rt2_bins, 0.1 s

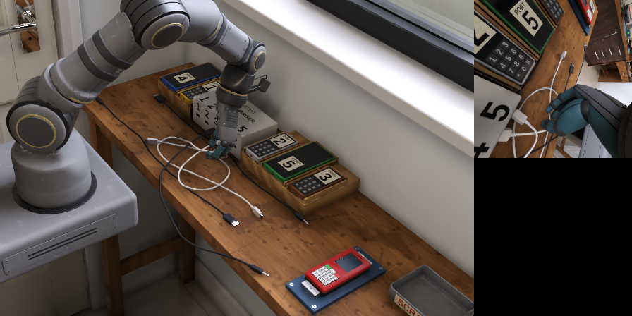R 402 -12 854, -15 50 -85, -47 -79 -39, 13, tips 13 27 104, 18 52 106, 3 52 105. Base. Camera -267 -941 1689, 50 63 -60, 81 -59 5

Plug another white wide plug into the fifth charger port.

0 130 129 127 133 132 121 215 128 128 128 128 128 128 128 128 128 128 128 128
